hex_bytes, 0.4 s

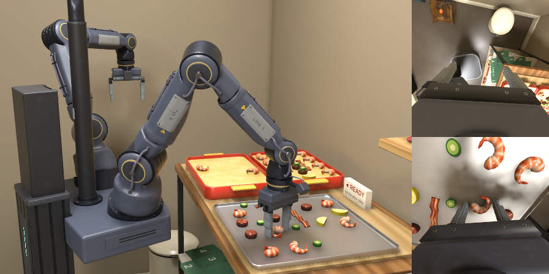R 195 569 1187, 0 100 0, -77 0 -64, 58. L -318 336 1908, 0 100 0, 95 0 31, 110. Base. Camera 601, 0 25 97, 100 0 0

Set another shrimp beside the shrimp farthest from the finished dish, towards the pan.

80180280F8008008009CA800800800800800800000800800800
